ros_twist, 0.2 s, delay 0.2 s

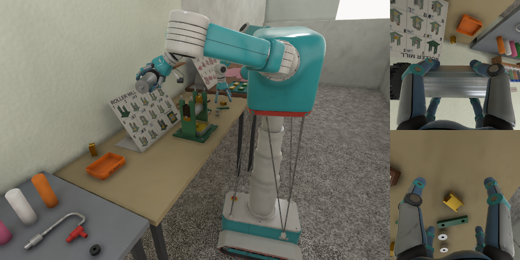R 314 -449 52, -10 -2 -100, -79 61 6, 126, tips 0 -73 123, 73 0 123, 0 73 123, -72 0 123. L 521 240 380, 76 13 -64, -56 62 -55, 73, tips 0 44 123, 45 0 123, 0 -42 123, -43 0 123. Base. Camera 98 994 619, 26 -83 -49, -96 -26 -6

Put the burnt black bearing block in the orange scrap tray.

right_twist: {linear: {x: 0.015, y: 0.087, z: 0.153}, angular: {x: -0.01, y: -0.14, z: 0.41}}
right_gripper: {position: 0.101}
right_thumb: {thumb_x: 0.000, thumb_y: 0.015, thumb_z: -0.004}
right_index: {index_x: -0.027, index_y: 0.000, index_z: -0.002}
right_middle: {middle_x: 0.000, middle_y: -0.025, middle_z: -0.001}
right_ring: {ring_x: 0.032, ring_y: 0.000, ring_z: -0.002}
left_twist: {linear: {x: 0.000, y: 0.000, z: 0.000}, angular: {x: 0.00, y: 0.00, z: 0.00}}
left_gripper: {position: 0.058}
left_thumb: {thumb_x: 0.000, thumb_y: 0.000, thumb_z: 0.000}
left_index: {index_x: 0.000, index_y: 0.000, index_z: 0.000}
left_middle: {middle_x: 0.000, middle_y: 0.000, middle_z: 0.000}
left_ring: {ring_x: 0.000, ring_y: 0.000, ring_z: 0.000}
cmd_vel: {linear: {x: 0.000, y: 0.000}, angular: {z: 0.00}}
